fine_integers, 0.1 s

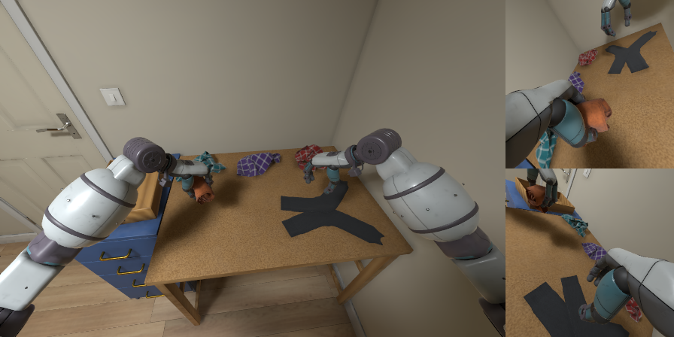R 634 -303 994, 0 0 -100, 82 57 0, 55, tips 21 20 153, 30 96 155, 6 96 154. L 660 140 971, -1 1 -100, -63 78 1, 21, tips 21 -38 153, 30 -79 155, 6 -79 155. Base. Head -6 41. Camera 167 -8 1505, 75 -8 -66, -10 -99 0
63437,-30265,99378,14575,27804,-41,5527,2113,2028,15291,3017,9584,15457,585,9606,15447,65954,13958,97114,10406,-29631,-199,2097,2138,-3761,15340,2984,-7875,15491,626,-7920,15476,0,0,0,-1009,7203

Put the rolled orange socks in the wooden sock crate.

63445,-30251,99406,14575,27803,-50,5562,2131,2004,15292,3014,9545,15458,588,9553,15441,68006,17368,97213,11814,-29092,-199,2220,2140,-3678,15338,2981,-8000,15486,526,-7920,15476,0,16,0,-1017,7204
